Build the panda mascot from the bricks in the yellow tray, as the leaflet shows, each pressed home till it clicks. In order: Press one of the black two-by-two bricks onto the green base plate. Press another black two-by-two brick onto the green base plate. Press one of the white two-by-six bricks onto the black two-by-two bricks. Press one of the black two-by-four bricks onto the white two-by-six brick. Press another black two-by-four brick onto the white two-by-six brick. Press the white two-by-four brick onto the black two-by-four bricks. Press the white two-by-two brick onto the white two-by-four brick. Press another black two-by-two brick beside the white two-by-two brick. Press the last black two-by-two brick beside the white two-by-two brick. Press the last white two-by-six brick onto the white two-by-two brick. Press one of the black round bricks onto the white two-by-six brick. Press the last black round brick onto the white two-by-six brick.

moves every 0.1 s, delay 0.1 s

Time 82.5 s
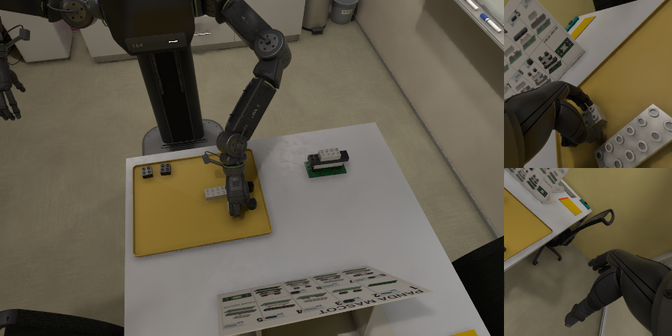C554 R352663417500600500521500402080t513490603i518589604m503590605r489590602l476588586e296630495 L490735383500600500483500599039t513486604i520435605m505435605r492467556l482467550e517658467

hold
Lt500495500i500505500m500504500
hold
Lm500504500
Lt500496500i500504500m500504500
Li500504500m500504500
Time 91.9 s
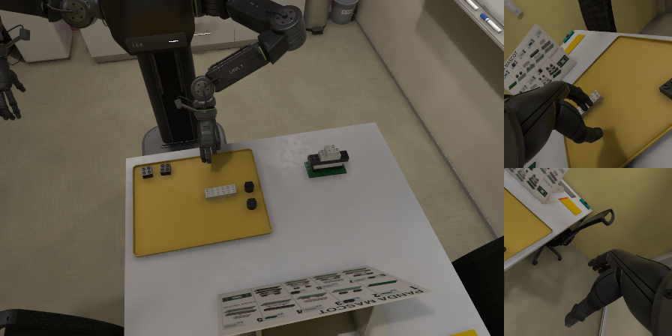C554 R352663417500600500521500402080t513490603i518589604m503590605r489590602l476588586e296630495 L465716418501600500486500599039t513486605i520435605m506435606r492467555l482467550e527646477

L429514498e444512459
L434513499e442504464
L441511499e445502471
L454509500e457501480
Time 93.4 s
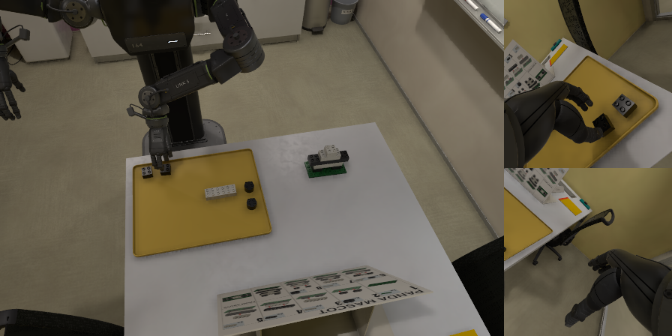C554 R352663417500600500521500402080t513490603i518589604m503590605r489590602l476588586e296630495 L431723416500600500487500599039t513486605i520435605m506435606r492467555l482467550e497649457

L501514501
L501517501
L501518501
L501518501
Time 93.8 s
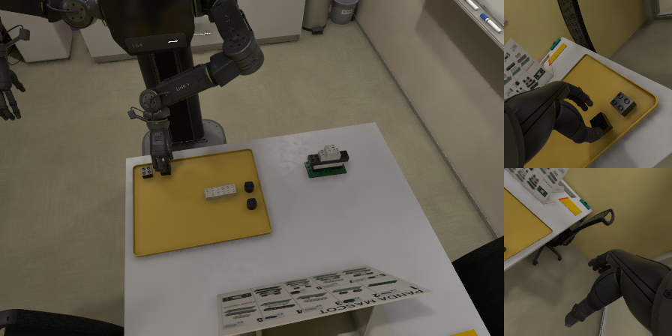C554 R352663417500600500521500402080t513490603i518589604m503590605r489590602l476588586e296630495 L432727416500600500487500599039t513486605i520435605m506435606r492467555l482467550e496652457

L501517501
L501515501
L500511501
L500507501
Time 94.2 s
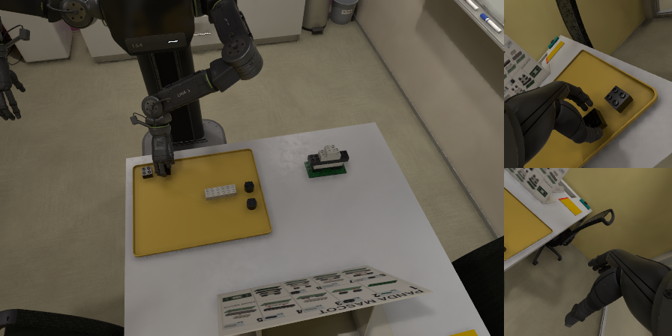C554 R352663417500600500521500402080t513490603i518589604m503590605r489590602l476588586e296630495 L432733416500600500488500599039t513486605i520435605m506435606r492467555l482467550e496656456

hold
hold
hold
hold
hold
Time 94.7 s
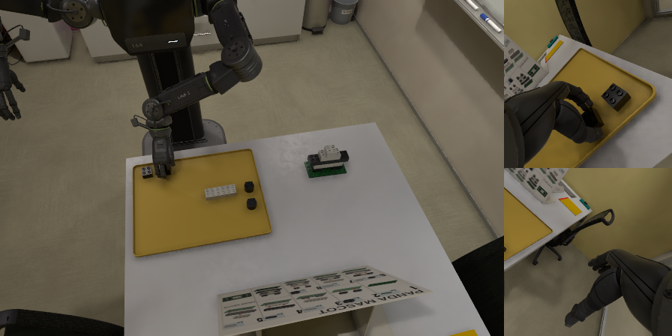C554 R352663417500600500521500402080t513490603i518589604m503590605r489590602l476588586e296630495 L432735416500600500488500599039t513486605i520435605m506435606r492467555l482467550e495657456

L502499501
hold
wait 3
Lt500495500i500505501m500506500
hold
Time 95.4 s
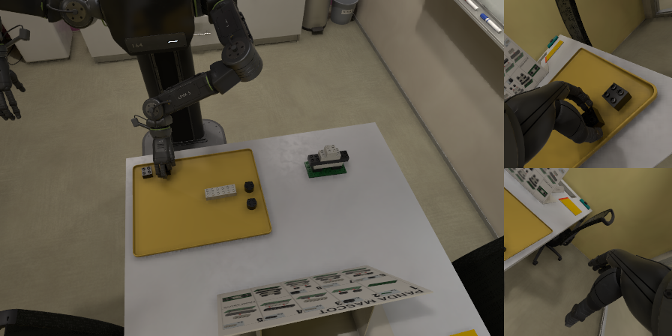C554 R352663417500600500521500402080t513490603i518589604m503590605r489590602l476588586e296630495 L432735416500600500488500599039t513486605i520435605m506435606r492467555l482467550e496657456

Lt500495500i500505500m500506500
Lt500496500i500507500m500506500
Lt500501500i500507500m500501500
Lt500498499i500501499m500502499
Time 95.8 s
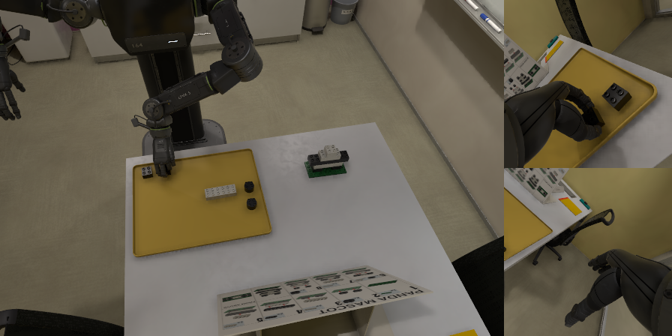C554 R352663417500600500521500402080t513490603i518589604m503590605r489590602l476588586e296630495 L432735416500600500488500599029t513483605i520441606m506441606r492467555l482467550e496657456

L501500502t501490498i499502499m499504498r500500499l500500499
Lt502481496i499505498m499508497r500500498l501500498
Lt502479495i499509498m499509497r500500497
Lt501481495l501500498
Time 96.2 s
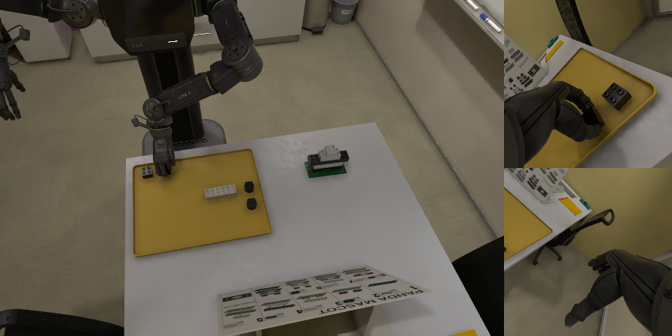C554 R352663417500600500521500402080t513490603i518589604m503590605r489590602l476588586e296630495 L432735416500600500488500599027t513481604i520441605m505442605r492467554l482467549e496657456

L501495501t501481495i499510498m500510497r500500498l501500498
L501487501r500500498e502489500
L504475501r500500498l500500498e506483501
L509462501e511474504
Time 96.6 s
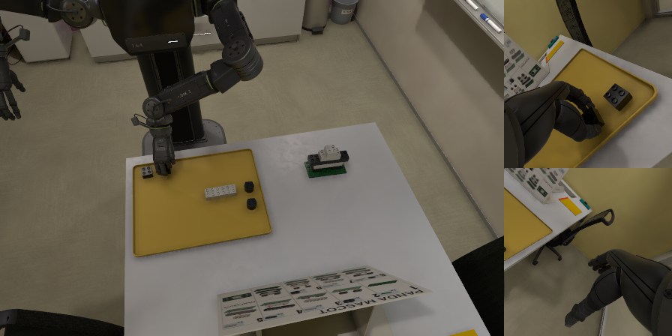C554 R352663417500600500521500402080t513490603i518589604m503590605r489590602l476588586e296630495 L432733416500600500488500599026t513481604i520442606m505442606r492467551l483467547e496657457

L523459502r500500498l500500498e524470510
L542465503
L559475504500499500500
L569482505r500499498l500499499e557484534
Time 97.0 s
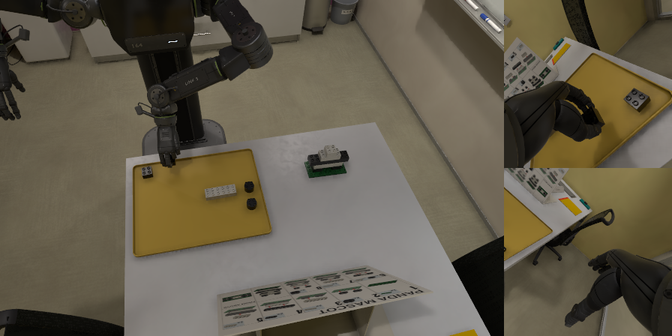C554 R352663417500600500521500402080t513490603i518589604m503590605r489590602l476588586e296630495 L440721417500600500487500599026t513481604i520442606m505442606r492467549l482467545e503648459

L572485505e556486539
L573486505500499500500e554487544
L572486505e550490547
L573486505e547492551
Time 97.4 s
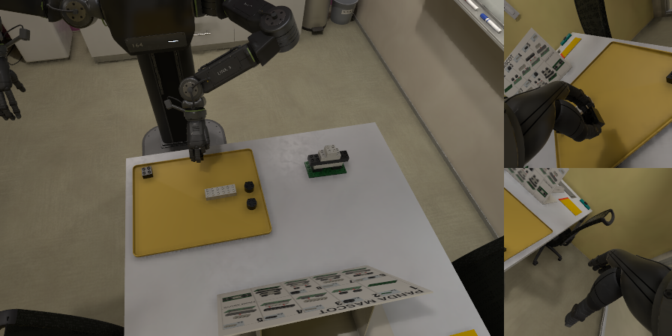C554 R352663417500600500521500402080t513490603i518589604m503590605r489590602l476588586e296630495 L463716418500600500486500599026t513481604i520442606m505442606r492466548l482466544e521643471

L573486505e541493552
L573487505500499500500
L573487505
L572487504
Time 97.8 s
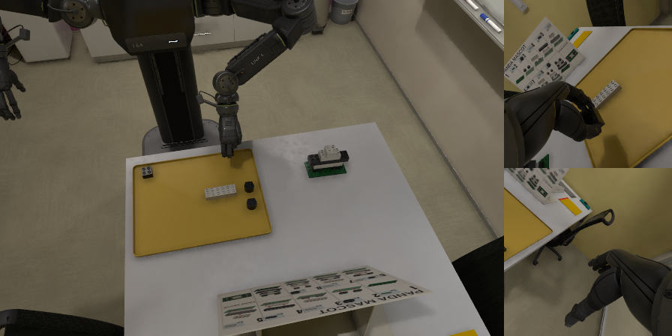C554 R352663417500600500521500402080t513490603i518589604m503590605r489590602l476588586e296630495 L487712420500600500486500599026t513481604i520442606m505442606r492466548l482466544e535641488

L573486504500499499500
L572486505
L573486505500498499500
L573486505
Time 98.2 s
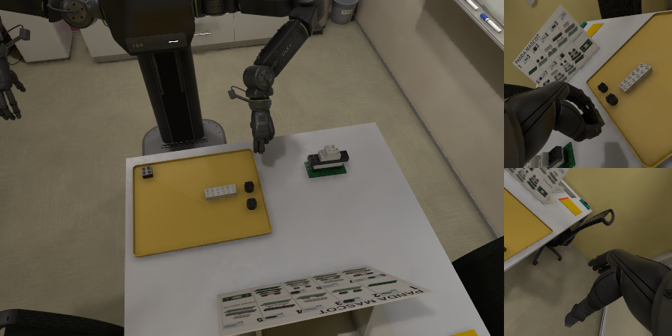C554 R352663417500600500521500402080t513490603i518589604m503590605r489590602l476588586e296631495 L510707421500600500485500599026t513481604i520442606m505442606r492466548l482466544e544642505

L573487505
L573488505
L573490505
L573492505500499500500
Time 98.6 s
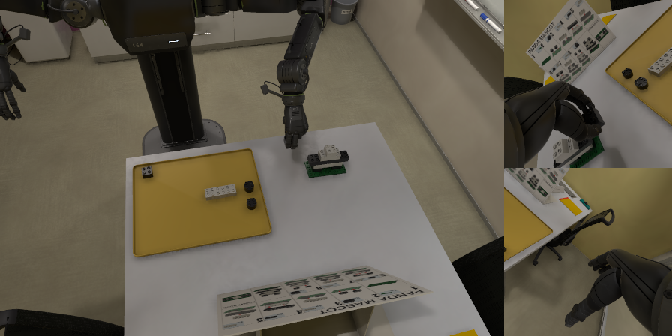C554 R352663417500600500521500402080t513490603i518589604m503590605r489590602l476588586e296631495 L534703422500600500484500599026t513481604i520442606m505442606r492466548l482466544e547645517

L573495505
L573497505500499499500
L568501504500499499500
L559506504e499501490
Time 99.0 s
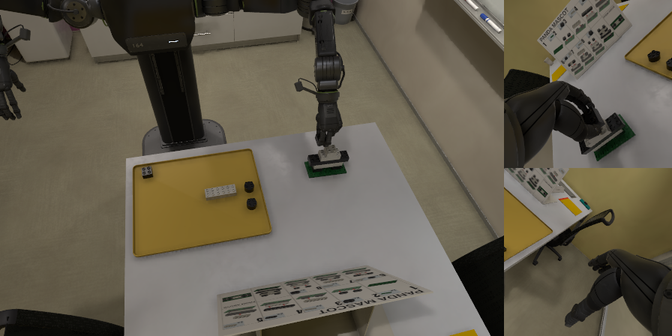C554 R352663417500600500521500402080t513490603i518589604m503590605r489590602l476588586e296631495 L557702424499600501483499599026t513481604i520442606m505442606r492466548l482466544e548647521

L544512503
L528516502
L513516501
L504510501
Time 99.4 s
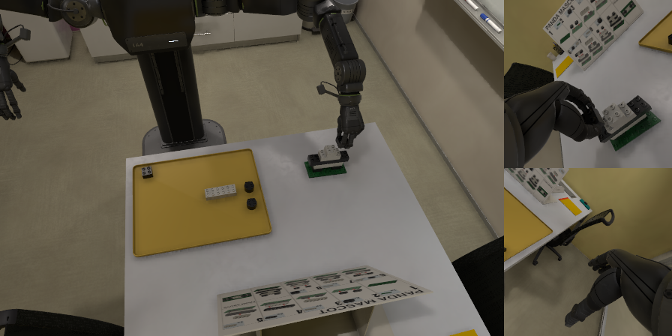C554 R352663417500600500521500402080t513490603i518589604m503590605r489590602l476588586e296630495 L571706425499600501483499599026t513481604i520442606m505442606r492466548l482466544e547648518

hold
hold
hold
hold
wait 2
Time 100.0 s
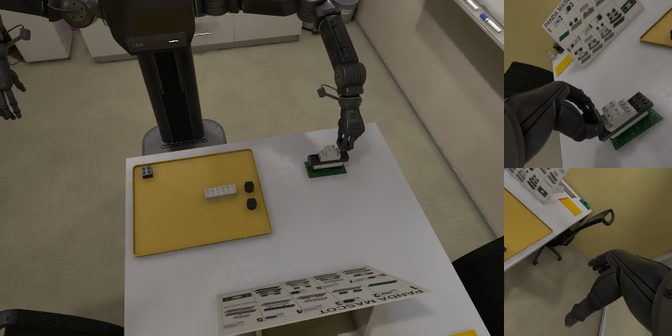C554 R352663417500600500521500402080t513490603i518589604m503590605r489590602l476588586e296630495 L572708425500600501483499598026t513481604i520442606m505442606r492466548l482466544e547649517

hold
L499499501
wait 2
L499503500
L499506500500501500500
L499508500
L498508500
L497508500
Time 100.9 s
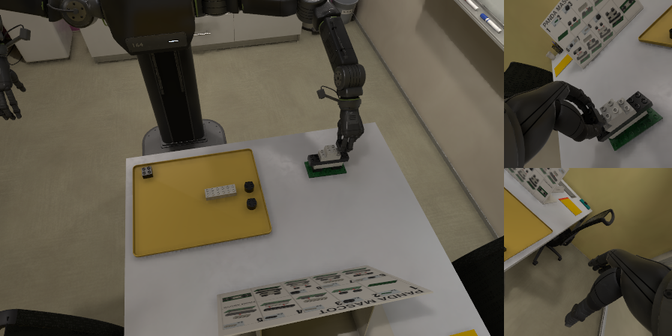C554 R352663417500600500521500402080t513490603i518589604m503590605r489590602l476588586e296630495 L572710425500600501483499599026t513481604i520442606m505442606r492466548l482466544e547649517

L497507500
L497505501
L498504501
L499503501
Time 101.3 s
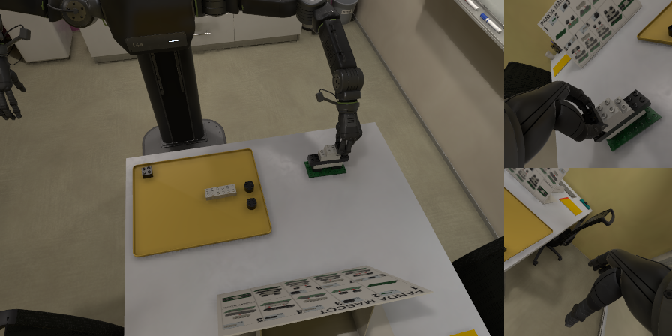C554 R352663417500600500521500402080t513490603i518589604m503590605r489590602l476588586e296630495 L571712424500600501483499599026t513481604i520442606m505442606r492466548l482466544e547650516

L499503501
L499503501
L499504501
L499505500500501498500
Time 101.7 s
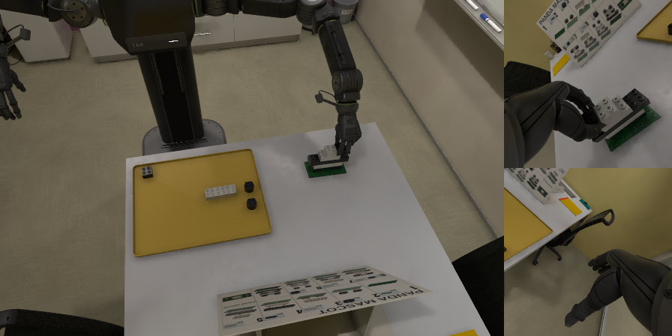C554 R352663417500600500521500402080t513490603i518589604m503590605r489590602l476588586e296630495 L571714425500600501483499599026t513481604i520442606m505442606r492466548l482466544e547650516

L499505500501501496500
L498507500501500495500
L498508500501500495500
hold
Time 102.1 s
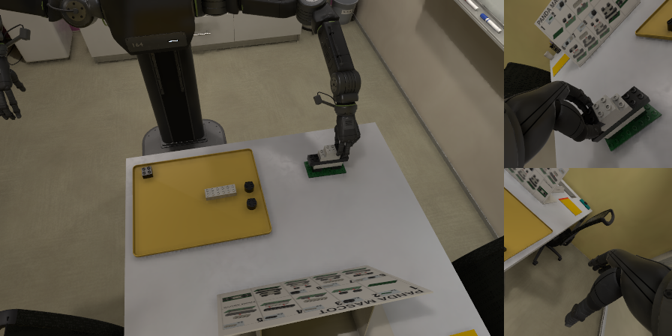C554 R352663417500600500521500402080t513490603i518589604m503590605r489590602l476588586e296630495 L571715425503600501484499599026t512481604i520442606m505442606r492466548l482466544e547650516

hold
hold
hold
L500503501t501485497i499507498m500507498r500499500l500499499
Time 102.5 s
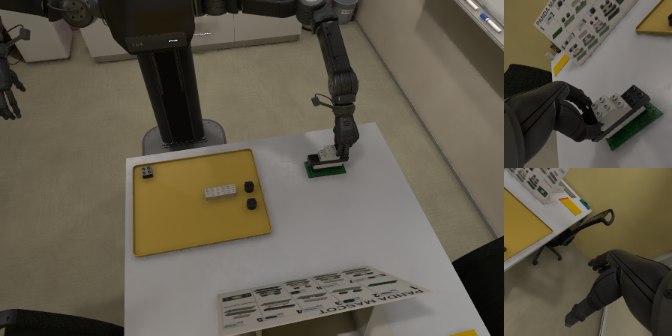C554 R352663417500600500521500402080t513490603i518589604m503590605r489590602l476588586e296630494 L571715424506600501484500599026t512482604i520443605m505443605r492466548l482466544e547650515

L500501501t500495499i500502499m500502499l500499500
L500500501t500501500i500499500m500499500r500501500l500500501
L500498501t500501500i500498500m500499500r500501500l500501501
L500497501t500501500i500498500m500498500l500501500
L500494501t500502500i500497500m500497500
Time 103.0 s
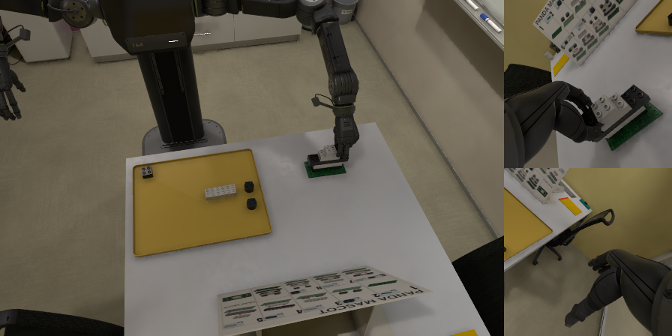C554 R352663417500600500521500402080t513490603i518589604m503590605r489590602l476588586e296630495 L571715424506600502484499599030t512484605i520441605m505441605r492466548l482466544e547650516

L499488501t500505500i500494500m500493500r500500501l500500501
L498481501t501504500m500495500
L494470501t501501500r500500504l501501504
L486462500i500499500e500487508
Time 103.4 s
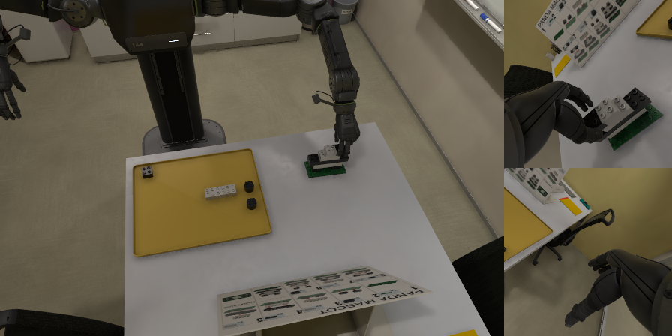C554 R352663417500600500521500402080t513490603i518589604m503590605r489590602l476588586e296630495 L570711424506600502484499599040t512488605i520435605m505435605r492466549l481466545e547650516

L468468499500499500500
L450479498r500500502
L437491497500498501500l500500502
L431498497r500500502
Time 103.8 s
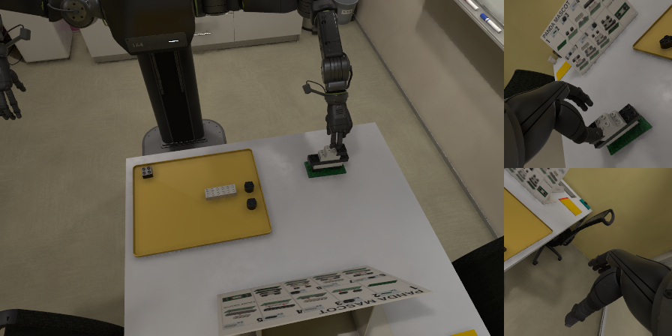C554 R352663417500600500521500402080t513490603i518589604m503590605r489590602l476588586e296630495 L560702424506600502483499599039t513487605i520435605m505435605r492467553l482467548e547646519

L429502497
L429505497500499501500r500500502e497494486
L429507497500499502500e495492479
L429509497e493491473
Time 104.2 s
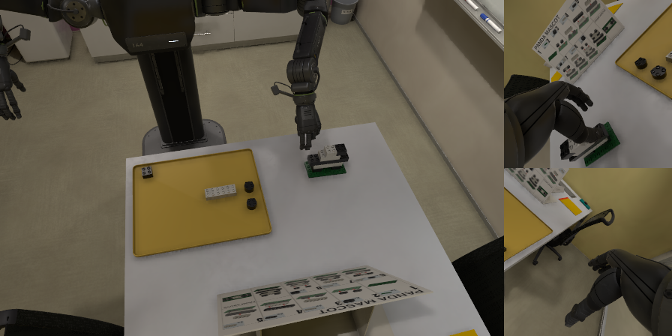C554 R352663417500600500521500402080t513490603i518589604m503590605r489590602l476588586e296630495 L538703422506600502481500598039t513487605i520435605m505435605r492467555l482467550e547645517

L430510497500499502500e491493468
L430511497e489495464
L430512497499498502500e486495460
L430512497e482496456
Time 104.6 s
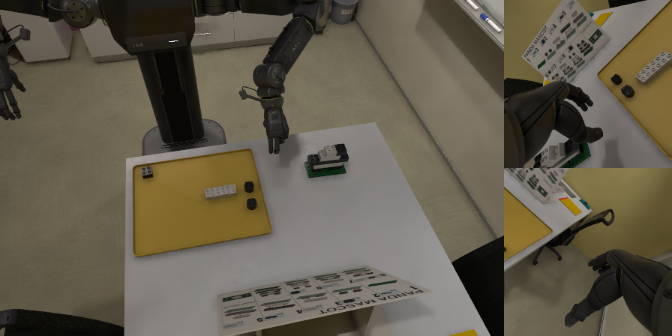C554 R352663417500600500521500402080t513490603i518589604m503590605r489590602l476588586e296630495 L515706420504600502480499598039t513487605i520435605m505435605r492467555l482467550e545643508

L430512497e478497453
L430512497500499501500e475500451
L430512497500498501500e470501449
L430512497e465503448
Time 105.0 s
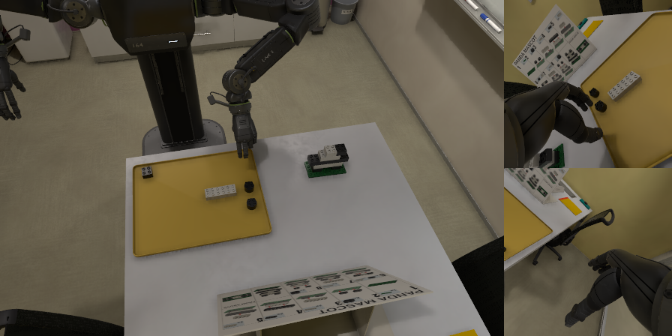C554 R352663417500600500521500402080t513490603i518589604m503590605r489590602l476588586e296630495 L492710419503600501478500598039t513487605i520435605m505435605r492467555l482467550e539641494

L430512497499499502500e461504450
L430512497499499502500e458507452
L431512497499499502500e453508454
L430512498e446504455
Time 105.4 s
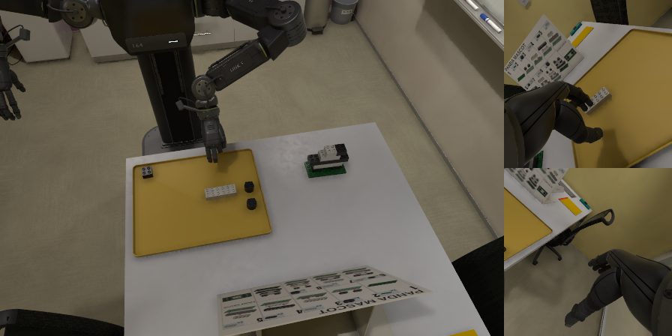C554 R352663417500600500521500402080t513490603i518589604m503590605r489590602l476588586e296631495 L469714417502600501476500597039t513487605i520435605m505435605r492467555l482467550e527642477

L430512498500499501500e440498458
L431512498499498501500e434492462
L431512497e431496467
L433511497499498501500e434505473
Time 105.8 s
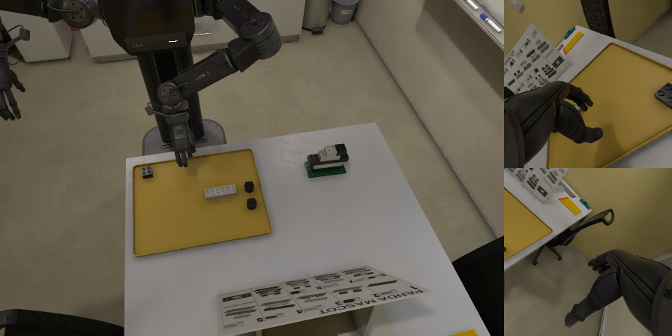C554 R352663417500600500521500402080t513490603i518589604m503590605r489590602l476588586e296630495 L447719415501600501475500597039t513487605i520435605m505435605r492467555l482467550e508643463

L437510498e443511480
L444509499499499502500e449515485
L456507499e461511491
L469505500
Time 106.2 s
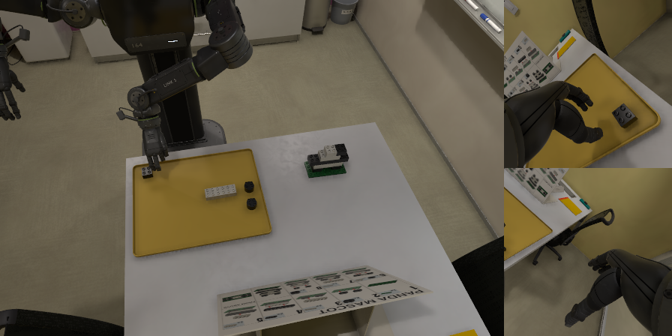C554 R352663417500600500521500402080t513490603i518589604m503590605r489590602l476588586e296630495 L427722414501600500473500596039t513487605i520435605m505435605r492467555l482467550e488645455

L482503500
hold
hold
L500499501
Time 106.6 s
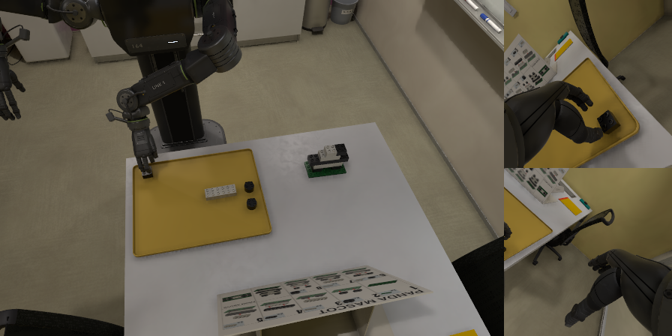C554 R352663417500600500521500402080t513490603i518589604m503590605r489590602l476588586e296631495 L420723414500600500473500596039t513487605i520435605m505435605r492467555l482467550e481647453

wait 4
L502500501
hold
hold
hold
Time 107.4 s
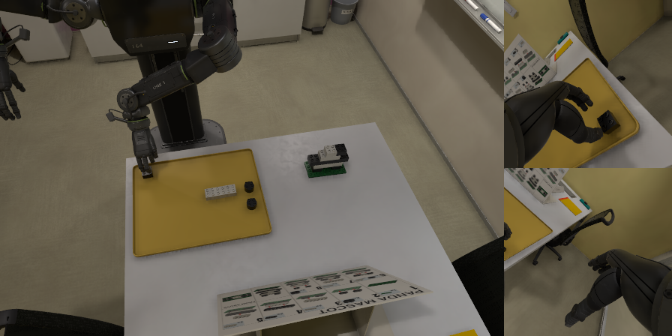C554 R352663417500600500521500402080t513490603i518589604m503590605r489590602l476588586e296631495 L420723414500600500473500596039t513487605i520435605m505435605r492467555l482467550e481647453

L501499502
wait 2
L501505501
L501511501500499500500
L501516501
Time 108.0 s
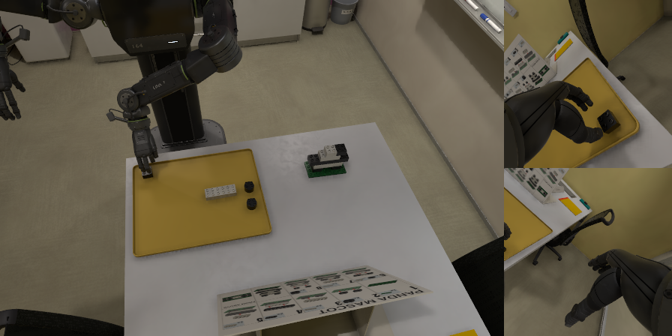C554 R352663417500600500521500402080t513490603i518589604m503590605r489590602l476588586e296631495 L421724414500600500473500596039t513487605i520435605m505435605r492467555l482467550e481647453

L500517501
L501517501
L501517501
L501516501
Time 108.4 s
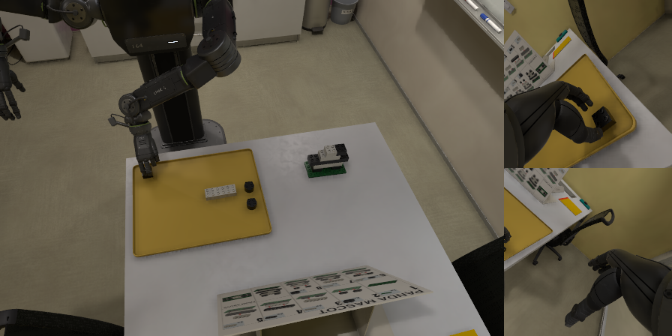C554 R352663417500600500521500402080t513490603i518589604m503590605r489590602l476588586e296631495 L420729414500600500472500596039t513487605i520435605m505435605r492467555l482467550e480651453

L501514501
L500510501
L501505501500500500500
hold
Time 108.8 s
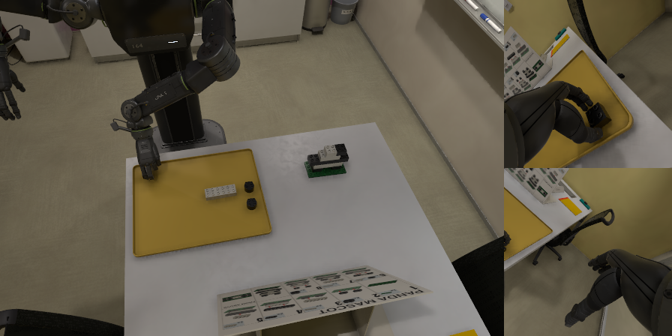C554 R352663417500600500521500402080t513490603i518589604m503590605r489590602l476588586e296631495 L421734414500600500472500596039t513487605i520435605m505435605r492467555l482467550e480654453

hold
hold
Lt500497500i500503500m500503500
L500499501t500495500i500505500m500505500
Lt500495500i500505500m500505500
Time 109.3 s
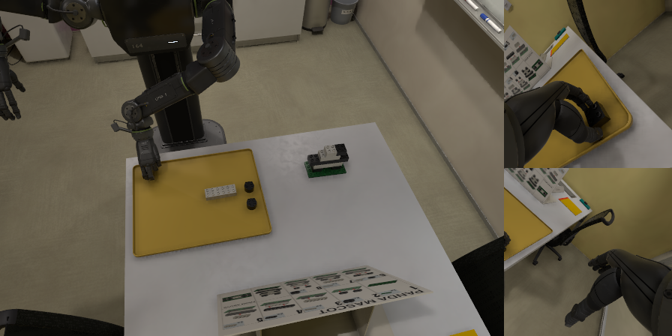C554 R352663417500600500521500402080t513490603i518589604m503590605r489590602l476588586e296631495 L421735414500600500472500596036t513485605i520436605m505436605r492467555l482467550e479655453

Lt500495500i500505500m500505500
Lt500496500i500505500m500505500
Lt500501500i500503500m500501500
Lt500493498m500503498
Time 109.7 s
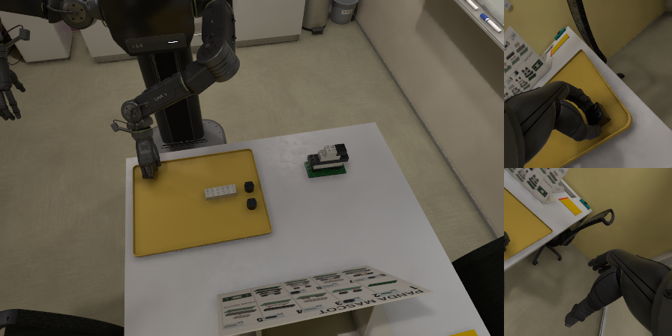C554 R352663417500600500521500402080t513490603i518589604m503590605r489590602l476588586e296631495 L420735414500600500472500596029t513483605i520441606m505441606r492467555l482467550e479655453

Lt501485496i499505498m500506497r500500498l500499498
L501498501t502479495i499508498m499508497l501500498
L501491501t502481495r500500497l501500498
L502482501i499509498m499509497l501500498
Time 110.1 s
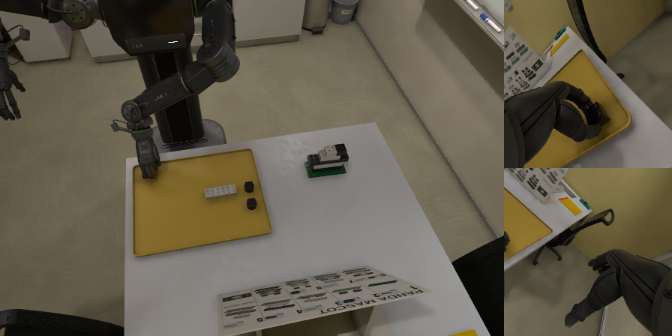C554 R352663417500600500521500402080t513490603i518589604m503590605r489590602l476588586e296631495 L420734414500600500472500596027t513480604i520441605m505441605r492467554l482467548e479655453

L506469501r500500498l500500498
L513460502r500500498l500500498e512466503
L531461502e526462507
L549469503500501500500r500500498l500500498e543463513
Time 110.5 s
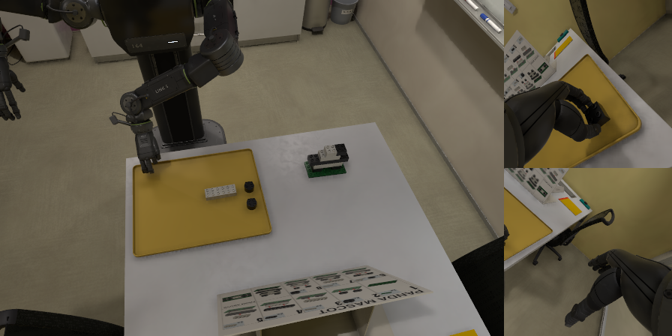C554 R352663417500600500521500402080t513490603i518589604m503590605r489590602l476588586e296631495 L423725414500600500472500596026t513480604i520441605m505441605r492467551l483467546e482650453

L563479504e555473518
L570483505501502500500t501482495r499500498e562479524
L572485505
L572486505501502500500
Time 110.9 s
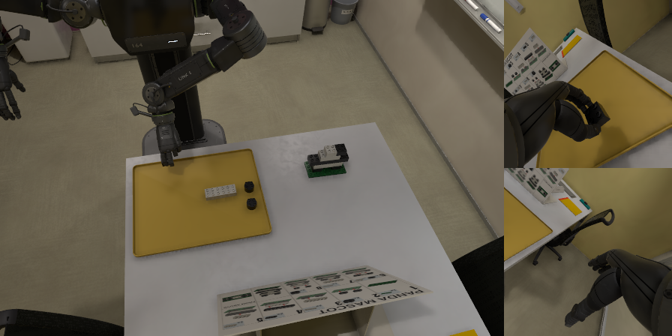C554 R352663417500600500521500402080t513490603i518589604m503590605r489590602l476588586e296631495 L442718415500600500474500596026t513480604i520441605m505441605r492467549l482467544e497639458

L572487505r500499499l500499499
L572487505500501499500
L572487505500501499500
L572487505
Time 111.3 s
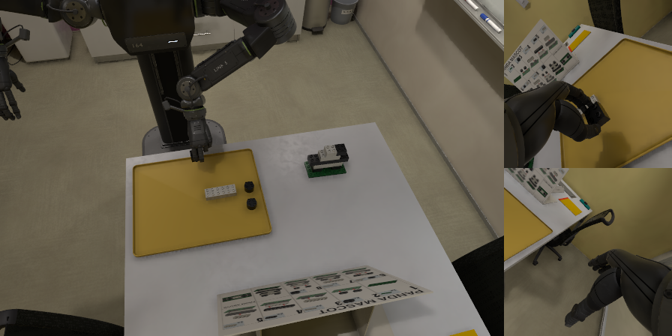C554 R352663417500600500521500402080t513490603i518589604m503590605r489590602l476588586e296631495 L465713416500600500475500597026t513480604i520441605m505441605r492466548l482466543e518636470

L571487505500502500500
L571486505e544511554
L571486505500502500500e539515554
L572486505
